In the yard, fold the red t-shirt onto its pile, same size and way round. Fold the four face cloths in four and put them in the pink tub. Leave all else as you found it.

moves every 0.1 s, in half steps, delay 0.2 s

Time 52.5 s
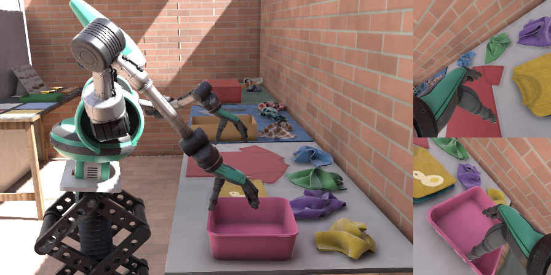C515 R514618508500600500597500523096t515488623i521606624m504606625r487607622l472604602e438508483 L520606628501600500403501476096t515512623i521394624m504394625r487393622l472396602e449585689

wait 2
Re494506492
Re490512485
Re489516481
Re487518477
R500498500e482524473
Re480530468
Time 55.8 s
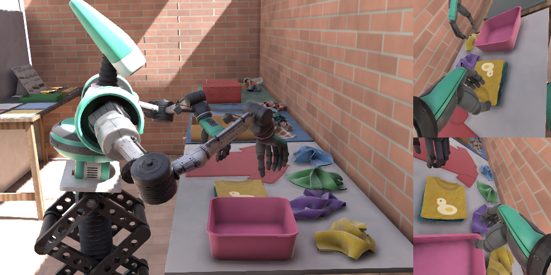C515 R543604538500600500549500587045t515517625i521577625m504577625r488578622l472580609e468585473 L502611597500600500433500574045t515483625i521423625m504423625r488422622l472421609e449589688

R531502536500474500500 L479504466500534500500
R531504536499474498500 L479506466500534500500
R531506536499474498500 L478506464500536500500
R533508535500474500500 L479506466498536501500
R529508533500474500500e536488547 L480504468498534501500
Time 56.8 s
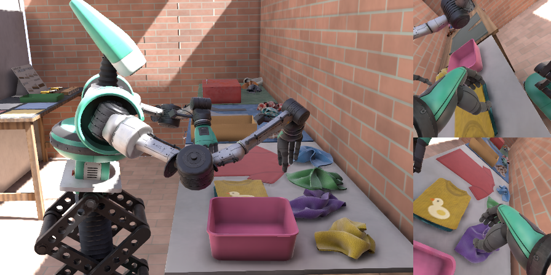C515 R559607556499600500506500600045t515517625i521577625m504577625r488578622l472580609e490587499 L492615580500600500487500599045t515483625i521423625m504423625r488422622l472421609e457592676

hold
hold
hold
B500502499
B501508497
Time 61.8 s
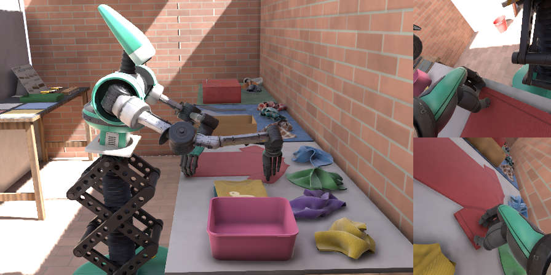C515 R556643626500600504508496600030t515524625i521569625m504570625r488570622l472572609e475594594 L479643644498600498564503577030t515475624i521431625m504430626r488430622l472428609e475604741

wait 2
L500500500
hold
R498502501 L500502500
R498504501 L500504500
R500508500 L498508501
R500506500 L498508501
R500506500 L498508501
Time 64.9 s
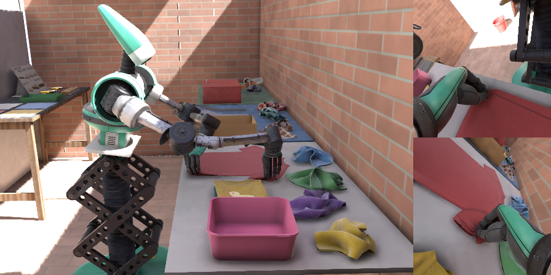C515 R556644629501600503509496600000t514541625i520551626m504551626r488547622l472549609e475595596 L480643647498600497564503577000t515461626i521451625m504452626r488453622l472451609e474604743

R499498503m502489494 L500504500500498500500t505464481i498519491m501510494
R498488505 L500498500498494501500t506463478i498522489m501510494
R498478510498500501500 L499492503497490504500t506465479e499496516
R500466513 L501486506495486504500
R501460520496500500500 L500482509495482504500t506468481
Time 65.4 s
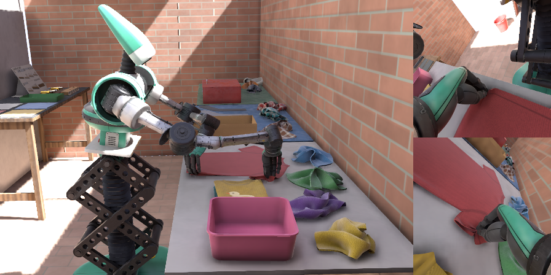C515 R556643630500600503508497600000t514544624i521550626m502551625r488547622l472549609e475595595 L481643646498600497562504578000t514454623i521449626m505454625r488453622l472451609e474604743

R501458524 L500484509495480503500
R500460527 L500484509495480503500
R498464528498500501500 L499486512495478503500
R500468531496500500500e509486505 L500486513493476503500
R500470536496500500500 L498488514493476503500
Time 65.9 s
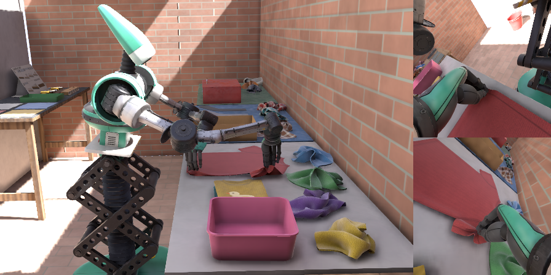C515 R556633635500600501509499600000t513544624i521550626m502551625r488547622l472549609e476592596 L481639649495600492548510587000t514453623i522450626m504455625r488453622l472451609e472604750

R500470538496500500500 L499490516493476503500
R500474540 L500490518493476503500t501504502i499500500m500495501r500496500l500496500
R500476542498500501500 L501490520495476503500
R498482541496500502500 L500492518494478501500
R499484534496500500500 L499494516494480501500t500497498i499504498m500498500r500499500
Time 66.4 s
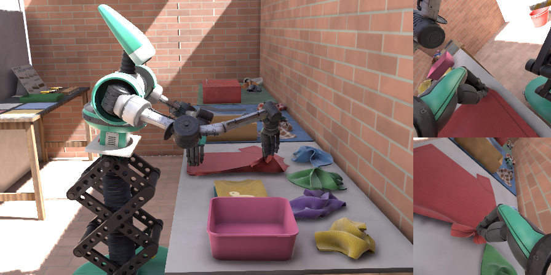C515 R556625644500600497509503600000t513544624i521550626m502551625r488547622l472549609e479589598 L481636652495599484528517595000t515456624i522448626m504453625r488451622l472449609e467606760

R501488529 L498496514496484500500t501495497m500500499
R501494520 L498498510498488501500t501493497i500505498m500501499
R500498509 Lt501494498
Lt501497499i500503499
L500500500m500501500
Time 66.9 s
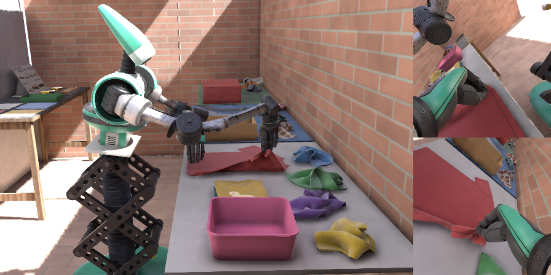C515 R556623652500600495509505600000t513544624i521550626m502551625r488547622l472549609e481588603 L480635656497598480513520597000t514456624i522448626m504450625r488449622l472447609e462606767

hold
R498500501 Lt500497499
R498500510
R500500522498500501500
R500502536496500500500
R499506543496500500500
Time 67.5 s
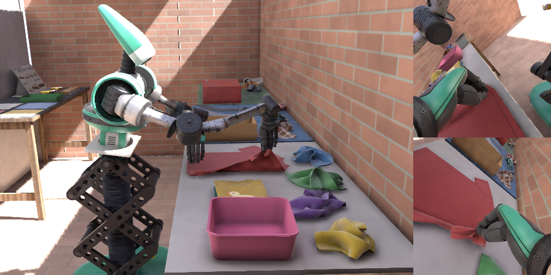C515 R556623653500600495509505600000t513544624i521550626m502551625r488547622l472549609e481588603 L480635656497598480513520597000t514457624i522448626m504451625r488449622l472447609e462606767

R499508547496500500500 Li500502499
R500510547496500500500 Lt500497499
R500514547496500500500
R500518545496500500500
R499520543496500500500
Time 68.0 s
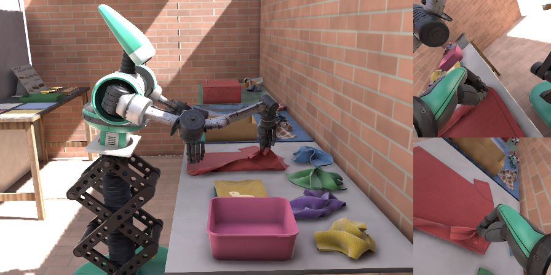C515 R556625664499600491508509599000t513544624i521550626m502551625r488547622l472549609e483587610 L480635656497598480513520597000t514457624i522448626m504451625r488449622l472447609e462606767

R500522540496500500500
R499528538496500500500
R500532538496500500500
R501534533495500498500
R501532529495500498500
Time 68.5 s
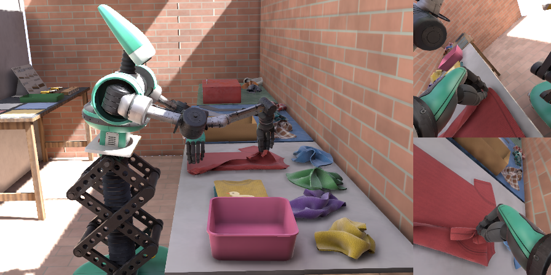C515 R556631675498599487508513599000t513544624i521550626m502551625r488547622l472549609e484587619 L480635656497598480513520597000t514457624i522448626m504451625r488449622l472447609e462606767

R499528521496500500500
R498522514
R500512509
hold
hold
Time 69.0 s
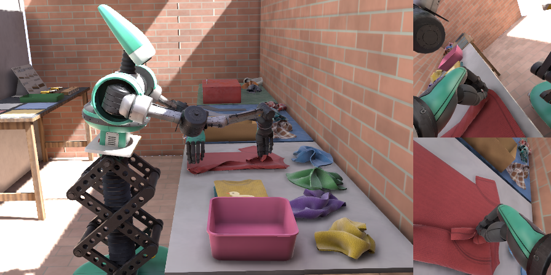C515 R556638681498599483508517598000t513544624i521550626m502551625r488547622l472549609e484586627 L480635656497598480513520597000t514457624i522448626m504451625r488449622l472447609e462606767

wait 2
R498500501t507535480
R499500503t505526486i499485493m503494496r499504500l499505501
R499500507t503502497i500504499m502509499r499518502l497514501
R500498509t502480500i502519500m501520500r499527502l499524500
R500498509502500499500t504476502i501522500m501516500r500518499l501518500
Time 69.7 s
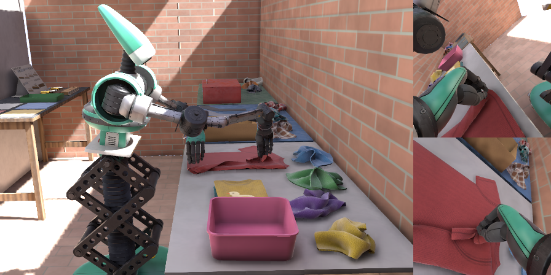C515 R556639681499599483508517598000t512545623i518552626m502552625r487550622l472552610e484587628 L480635656497598480513520597000t514457624i522448626m504451625r488449622l472447609e462606767

R499498507t502474501i502520499m501516500r501507498l502512499
R499500507503500501500t500488500i501509499m501507500r501504498l502507499
R500500509t500496500i501502500
R500500509502500499500
R500500509502500499500
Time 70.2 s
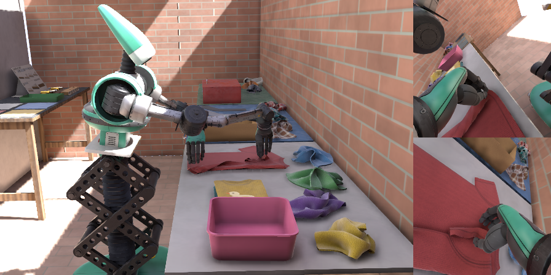C515 R556639683498599485508515598041t515518624i521575625m504574625r487573622l472575610e484586629 L480635656497598480513520597000t514457624i522448626m504451625r488449622l472447609e462606767

R499500507t500501500
R501498506
R500498504502500499500
R499498503e504496494
R498500501e504494494
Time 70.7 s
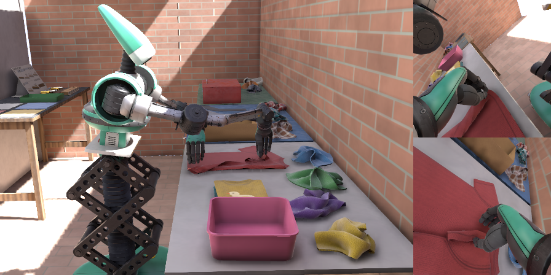C515 R556639685499599486508514599040t515519624i521574625m504574625r487575621l473577609e484586631 L480635656497598480513520597000t514457624i522448626m504451625r488449622l472447609e462606767

hold
hold
hold
R499498494504500500500 Li499503499
R497496486511500499500
R494494478517500498500
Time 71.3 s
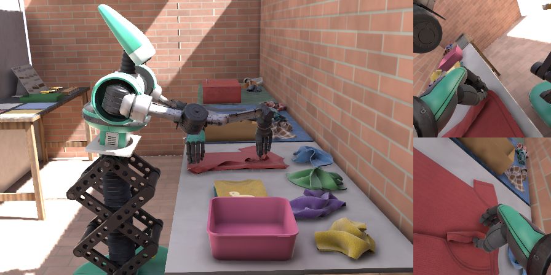C515 R556639686499599486508514599040t515519624i521574625m504574625r487575621l473577609e484585630 L480635656497598480513520597000t514457624i522448626m504451625r488449622l472447609e462606767

R493494477521500498500
R492498475524500499500
R492502475524500499500
R493510477526500498500
R492516479526500498500
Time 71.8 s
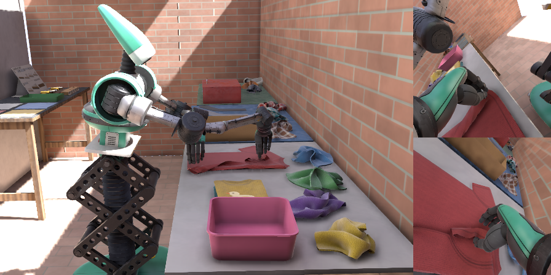C515 R555638682500600501508499600040t515519624i521574625m504574625r487575621l473577609e482592619 L480635656497598480513520597000t514457624i522448626m504451625r488449622l472447609e462606767

R495516489519500498500
R497508504511500499500
R501502520504500500500
R501500533503500501500
R502498541
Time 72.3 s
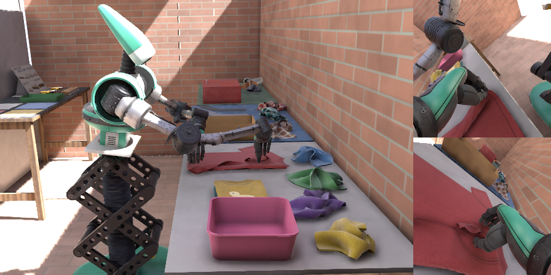C515 R553641679502598519508480598040t515519624i521574625m504574625r487575621l473577609e478599613 L480635656497598480513520597000t514457624i522448626m504451625r488449622l472447609e462606767

R503500543
R502500541
R503500538
R504500536
R504498536
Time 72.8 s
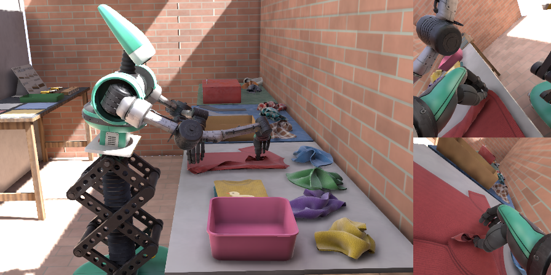C515 R554641689501598521508479597040t515519624i521574625m504574625r487575621l473577609e479597620 L480635656497598480513520597000t514457624i522448626m504451625r488449622l472447609e462606767

R504498536 Li500502500
R504500536
R503500534e506480526
R501496530e507480519 Lt500498499
R500492527e506482517
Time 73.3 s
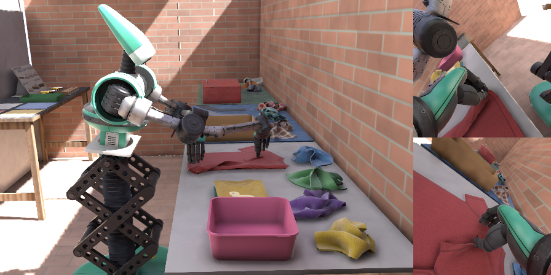C515 R555641698501598521508479598040t515519624i521574625m504574625r487575621l473577609e481594629 L480635656497598480513520597000t514457624i522448626m504451625r488449622l472447609e462606767

R500488527e503482516 L500498500
R500482522e504484513 Lt500497499
R500478518e503486507 Li499502499
R500478513e504486503
R500484509
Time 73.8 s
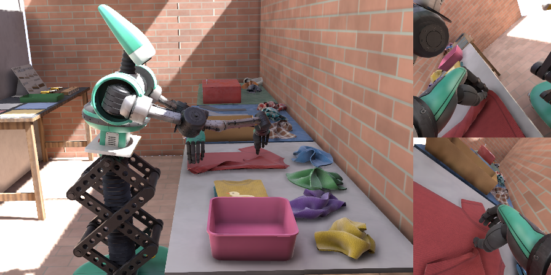C515 R555639705502598520508480598040t515519624i521574625m504574625r487575621l473577609e482589634 L480635656497598480513520597000t514457624i522448626m504451625r488449622l472447609e462606767

R500492504
hold
hold
R499490494 L506496499504498498500m500499500l500499500
R497480486e505502469 L514494497508494498500t500508501i501491502m500490502r499489502l498490502
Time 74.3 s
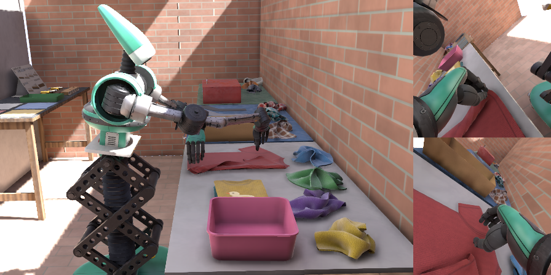C515 R556635707502598521508479598040t515519624i521574625m504574625r487575621l473577609e483586635 L480635656497598480513520597000t514457624i521448626m504451625r488449622l472447609e462606767

R496474478498502501500e507498454 L520492495514490497500t500529503i502472503m499471504r499473503l497475502
R494472474498504501500e505498451 L522492494517488498500t500540501i500460500m500461501r500464500l499464499
R493468472 L523490493520488499500t500535499i499470498m500471499l501473497
R492468470498502501500 L524492495520488499500i498482497l502486497
R494470470498502501500 L522494496518488500500m500492498r500490498l502492497
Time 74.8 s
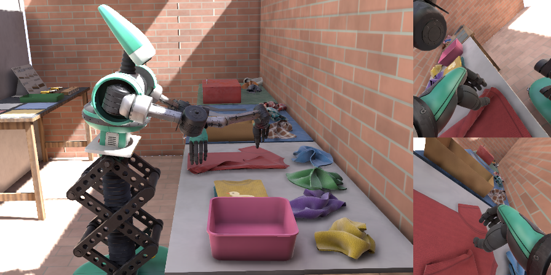C515 R555631703502598520510480598040t515519624i521574625m504574625r487575621l473577609e484586627 L484634656499599488507512599043t514481626i523423629m503424628r487424625l469423612e466604764

R495470467497504499500 L521496497517490498500i500497499
R495472467496504502500 L520496495517490498500t501500500i500500499l501496498
R492474466496504502500 L517496494515490499500
R492474466 L515496495513490500500
R494476465498502501500 L513500496513490500500
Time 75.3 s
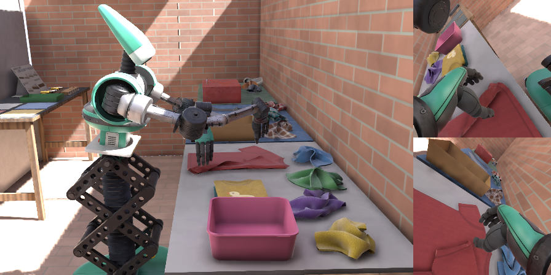C515 R553623695503598517513482598040t515519624i521574625m504574625r487575621l473577609e484586616 L490633655500600505497495600081t514501624i521405625m503406625r487405621l472405607e473600757

R494478465496504502500 L511504495513492500500l501501501
R493480463496504500500 L508510494513492500500
R492480461496504500500 L509518496512492501500l500500501
R491482460498504501500 L508524494512492501500l500499500
R493484459498504501500 L506528495512492501500
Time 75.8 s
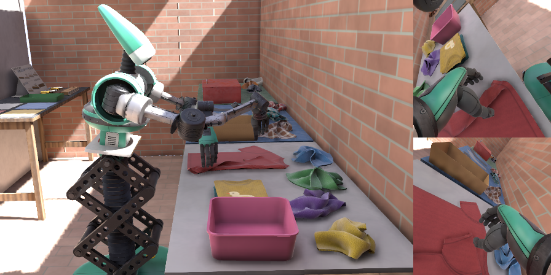C515 R552617686503599515516485598040t515519624i521574625m504574625r487575621l473577609e483585607 L493633654498599517489483598080t515501624i521406625m503406625r487405621l473405607e476598750

R493488459496504502500 L505526496509494500500
R491488460496504502500 L504518498505496502500
R491488460496504502500 L501510502503498501500
R492490457496504502500 L498502514
R492492457496504500500 L495498527
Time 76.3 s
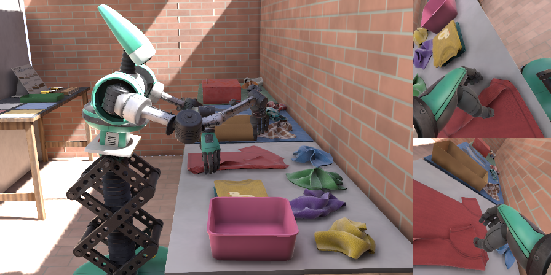C515 R550613675503599512520488597040t515519624i521574625m504574625r487575621l473577609e480585598 L495640653495597525483474595080t515501624i521406625m503406625r487405621l473404607e477598746

R491494460496504500500 L493496537
R491494460496504502500 L492496539
R492494457496504502500 L492492537
R492496457496504502500 L490488534e494490534
R492498457496504502500 L486488531
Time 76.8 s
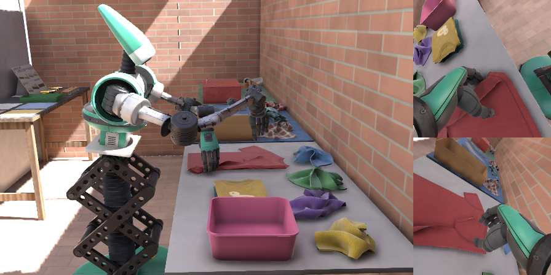C515 R548612664502600509523491597040t515519624i521574625m504574625r487575621l473577609e477584590 L494639660496597525483474595080t515501624i521406625m503406625r487405621l473404607e475598752

R493498459496504502500 L484490532
R492496461496504502500 L481494534
R493496463 L480498536
R494496465498504501500 L478502537
R494496465498504501500 L476504538
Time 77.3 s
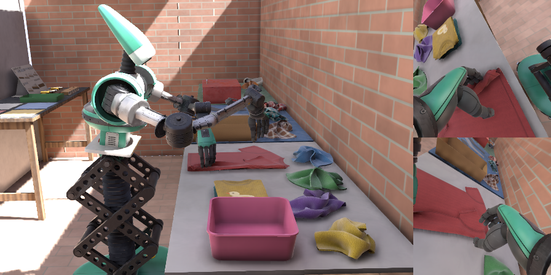C515 R546611653502600506527494596040t515519624i521574625m504574625r487575621l473577609e473584583 L490637669496597525483474595080t515501624i521406625m503406625r487405621l473404607e473597761

R493496468496504502500 L477502540
R494496470 L477500540
R495496471496502502500e489490483 L475500541501502502500
R495498471 L476502543501504502500
R495498471497504499500 L478500542
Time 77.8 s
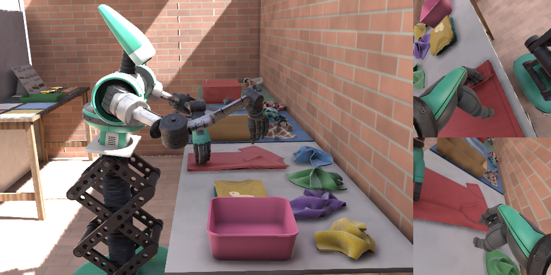C515 R544610644501600504530496595040t515519624i521574625m504574625r487575621l473577609e470583578 L485638679496597525483474595080t515501624i521406625m503406625r487405621l473404607e467596771

R494498474 L481500538500504500500
R494494474498502501500 L485496534
R494494474496502502500 L490492529
R497492475 L494480525496500500500
R497492479498502501500 L496472520493500499500
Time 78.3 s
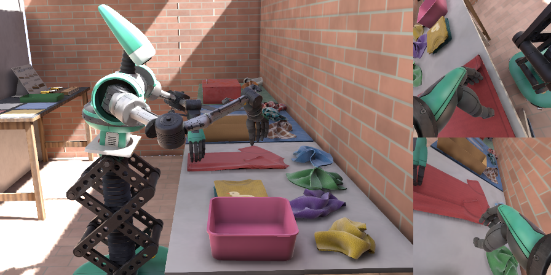C515 R543609637501600502532498595040t515519624i521574625m504574625r487575621l473577609e467582574 L479638689496597525486475596080t515501624i521406625m503406625r487405621l473404607e459594781

R497492486 L496472515
R497494490500502500500 L498478510496500500500
R499496494 L500486504
hold
R500500500
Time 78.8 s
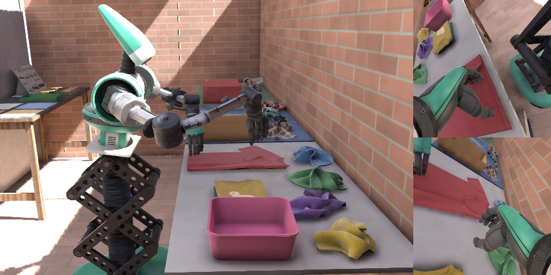C515 R542608632500600500534500594040t515519624i521574625m504574625r487575621l473577609e465581572 L478632694497598521486479597080t515501624i521406625m503406625r487405621l473404607e455590787

hold
R498500501t500502500i500497500m500497500r500497500l500498500 L501498502t500497500i500504500m501503500r500504500
R487500502498498501500t500504500i500498500m500499500l500496500 L511490513497500499500t500491500i500510500m501509500r500509500l500505502
R475500503498496501500t501514498i500493499m500497499 L523480524496502500500t500488500i500514500m500512500r500513500l500509502
R464502509500494500500t500501500i500499500m500499500 L533470535493502499500t500488500i500513500m500512500r500513500l500509502
R457502512500492500500t500508498i500494499m500496499 L541464542493502499500t500489500i500513500m500512500r500512500l500511501
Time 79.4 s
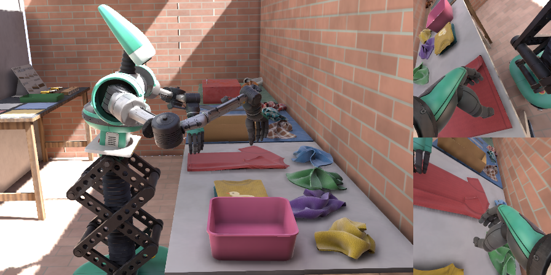C515 R541608632500600500533500594036t515521624i521572625m504573625r487572621l473575609e465581571 L479631695497598520486480597073t515497624i521410625m504409625r487409621l473405607e454589788

R452504516500492500500t499495501i500502501m500499501 L547462546491502500500t500489500i500511500m500512500r500512500l500512500
R450504520500492500500 L550462547491502500500t500491500i500504500m500506500r500505500l500511500
R450506524501492502500 L551468546490502498500t500497500i500503500m500505500r500505500l500504500
R452506525501490502500i500501500e485496487 L552474544493502499500t500497500i500502500m500503500l500504500
R453506527501490502500 L552482539493502499500t500501500i500500501m500501500
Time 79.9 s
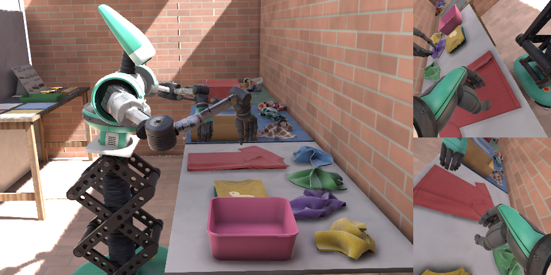C515 R530609635501600500527500596030t515525624i521570626m504570625r487572621l473573609e460582567 L490622705498599513488487598036t515480624i521429625m504428625r487428621l473424609e448583794

R454506529500492500500 L553488536493500499500t500492499i500503500m500502500
R452508534500492500500 L553496536493500499500t500498500i500501500m500501500e501492502
R455506540502490499500 L555498535495502498500t500494499i500504499m500502500
R454506547503490501500 L559500534495502498500t500501500i500499500m500499500
R454508551503490501500 L561502530496500500500i500499500m500499500
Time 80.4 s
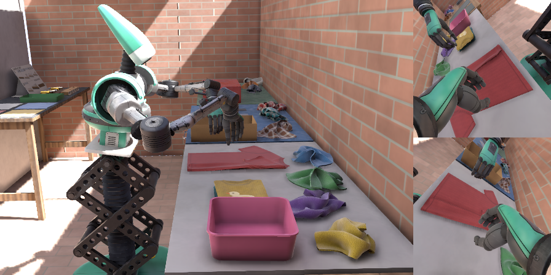C515 R518610643500600500520500598032t515523624i521571626m504571626r487572621l473573609e456582565 L504618715499600506489494599028t515474624i521431625m504431625r487430621l473428609e447580796

R455508558503490501500 L561502530496500500500
R455508562502490499500 L561502530495500498500
R456510566502492499500 L561504528495502498500
R457510568503492501500 L560504527495502498500
R458512569503490501500 L558504523
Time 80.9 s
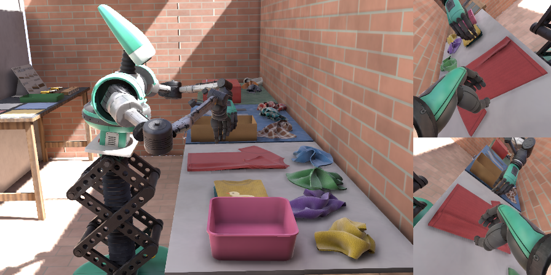C515 R506613657500600501511499599032t515523624i521571626m504571626r487572621l473573609e458585567 L520618723500600501490499599029t515475624i521431625m504430625r487430621l473428609e452582793

R460512568503490501500 L554504520497500499500
R462512568502492499500 L551506518
R465514566502492499500e526512536 L547506515
R465516566502492499500 L544508512499500498500
R468518567502492499500 L540510509
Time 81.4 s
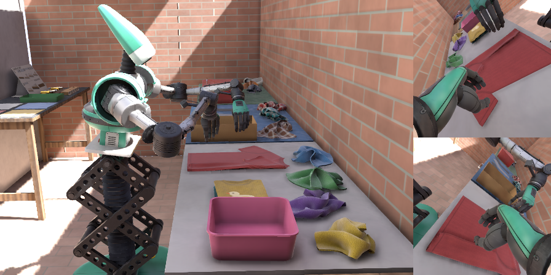C515 R496616675500600503503497600032t515523624i521571626m504571626r487572621l473573609e465590576 L534619729500600497491503600030t515475624i521431625m504430625r487430621l473428609e460584786

R466522572502490499500 L539516508
R468524576500490500500 L539518508
R468530576500492500500 L537524508
R470532575502492499500 L535530508
R473538569502492499500 L529534506
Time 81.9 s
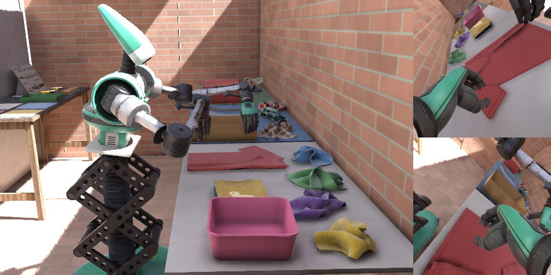C515 R487621693500600503494497600032t515523624i521571626m504571626r487572621l473573609e472594589 L545623732500600496491504600030t515475624i521431625m504430625r487430621l473428609e467584779

R477540558502494499500 L526536503
R483544544502496499500 L519540502
R489546528500496500500 L512544501
R494550514 L505550502e504510489
R498552505 L501550502
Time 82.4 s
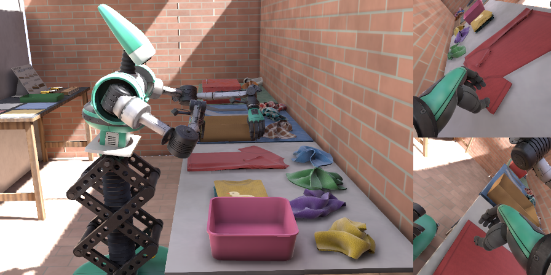C515 R481632710500600503489497599032t515523624i521571626m504571626r487572621l473573609e475600603 L553632733500600496491504600030t515475624i521431625m504430625r487430621l473428609e472586771

R498544501 L500542500
R500532500 L499532498
R499518498 L500518500
hold
hold
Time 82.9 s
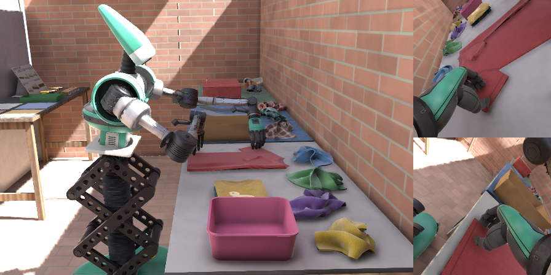C515 R480643711500600503487497599032t515523624i521571626m504571626r487572621l473573609e473604604 L554643733500600496491504600030t515475624i521431625m504430625r487430621l473428609e473589768

Lt500501501
Rt500499500
hold
R500502500
R503506501 L498506501
R503508501 L498504501t499502500
hold
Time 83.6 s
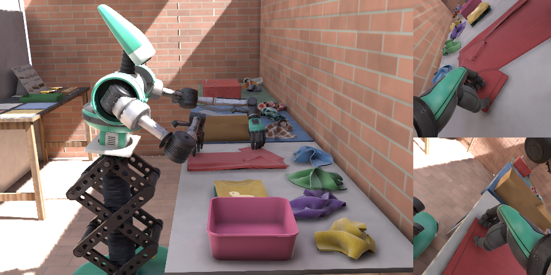C515 R480644711500600503487497599033t515523624i521571626m504571626r487572621l473573609e472605604 L554643733501600497491503600030t515475624i521431625m504430625r487430621l473428609e473589768

R500506500
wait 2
R501506497t500504501i500494500m500494500r500495500l500495500 L500504500t500496500i500504500m500505500r500505500l500505500
R502506495e500496491 L501504497
R501506493t500505500i500494500m500494500r500495500l500495500 L502504495t500496500i500505500m500505500r500505500l500505500
R501506493t500506500i500493500m500494500r500495500l500495500 L501504493t501496500i500505500m500505500r500505500l500505500
